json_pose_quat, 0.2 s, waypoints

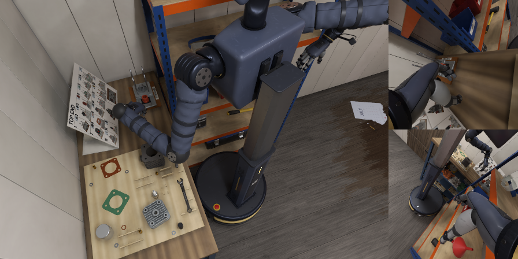R 17 -466 242, 0 0 -100, 13 99 0, 96, tips 15 -12 123, 21 106 124, 4 106 125, -13 107 122, -28 104 102. L 373 374 119, 17 9 -98, -48 88 0, 48, tips 15 -15 124, 24 -78 125, 6 -79 125, -10 -40 66, -21 -39 59. Base. Camera -422 566 1135, 46 -31 -83, -60 -80 -4
{"right": {"position": [0.017, -0.466, 0.242], "rotation": [0.001, -0.066, -0.998, -0.002], "gripper": 0.096, "thumb": [0.015, -0.012, 0.123], "index": [0.021, 0.106, 0.124], "middle": [0.004, 0.106, 0.125], "ring": [-0.013, 0.107, 0.122], "little": [-0.028, 0.104, 0.102]}, "left": {"position": [0.373, 0.374, 0.119], "rotation": [0.096, -0.247, 0.964, 0.023], "gripper": 0.048, "thumb": [0.015, -0.015, 0.124], "index": [0.024, -0.078, 0.125], "middle": [0.006, -0.079, 0.125], "ring": [-0.010, -0.040, 0.066], "little": [-0.021, -0.039, 0.059]}, "base": [0.000, 0.000, 0.000]}

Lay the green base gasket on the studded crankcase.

{"left": {"position": [0.345, 0.402, 0.116], "rotation": [0.085, -0.322, 0.942, 0.026], "thumb": [0.015, -0.016, 0.124]}}
